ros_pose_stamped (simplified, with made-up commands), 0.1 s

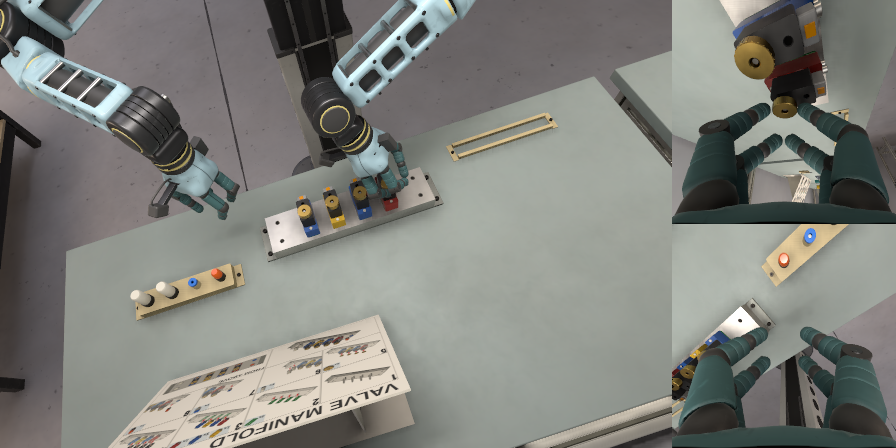R 413 -300 170, 0 0 -100, -61 -79 0, 33, tips 18 -24 131, 19 25 131, -19 25 131, -19 -24 131. L 462 27 121, 17 40 -90, -93 38 0, 27, tips 19 21 130, 19 -22 131, -19 -9 127, -19 9 127. Base. Camera 834 -110 763, -45 1 -89, 29 95 -14
right_pose: {position: {x: 0.4129, y: -0.3001, z: 0.1701}, orientation: {x: -0.946, y: 0.323, z: 0.001, w: 0.000}}
right_gripper: {position: 0.0329}
right_thumb: {thumb_x: 0.0183, thumb_y: -0.0245, thumb_z: 0.1313}
right_index: {index_x: 0.0186, index_y: 0.0247, index_z: 0.1311}
right_middle: {middle_x: -0.0186, middle_y: 0.0247, middle_z: 0.1313}
right_ring: {ring_x: -0.0186, ring_y: -0.0239, ring_z: 0.1307}
left_pose: {position: {x: 0.4621, y: 0.0273, z: 0.1205}, orientation: {x: -0.543, y: 0.809, z: 0.124, w: 0.187}}
left_gripper: {position: 0.0270}
left_thumb: {thumb_x: 0.0194, thumb_y: 0.0213, thumb_z: 0.1301}
left_index: {index_x: 0.0186, index_y: -0.0218, index_z: 0.1311}
left_middle: {middle_x: -0.0186, middle_y: -0.0090, middle_z: 0.1267}
left_ring: {ring_x: -0.0186, ring_y: 0.0090, ring_z: 0.1266}
base: {forward: 0.0000, left: 0.0000, turn_left: 0.000}

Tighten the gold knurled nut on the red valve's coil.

right_pose: {position: {x: 0.4127, y: -0.3001, z: 0.1702}, orientation: {x: -0.946, y: 0.323, z: 0.001, w: 0.000}}
right_index: {index_x: 0.0186, index_y: 0.0239, index_z: 0.1314}
right_middle: {middle_x: -0.0186, middle_y: 0.0246, middle_z: 0.1314}
right_ring: {ring_x: -0.0186, ring_y: -0.0238, ring_z: 0.1306}
left_pose: {position: {x: 0.4616, y: 0.0273, z: 0.1206}, orientation: {x: -0.543, y: 0.809, z: 0.123, w: 0.187}}
left_gripper: {position: 0.0368}
left_thumb: {thumb_x: 0.0184, thumb_y: 0.0276, thumb_z: 0.1306}
left_index: {index_x: 0.0186, index_y: -0.0264, index_z: 0.1306}
left_middle: {middle_x: -0.0186, middle_y: -0.0230, middle_z: 0.1308}
left_ring: {ring_x: -0.0186, ring_y: 0.0230, ring_z: 0.1307}
base: {forward: -0.0001, left: -0.0001, turn_left: 0.000}
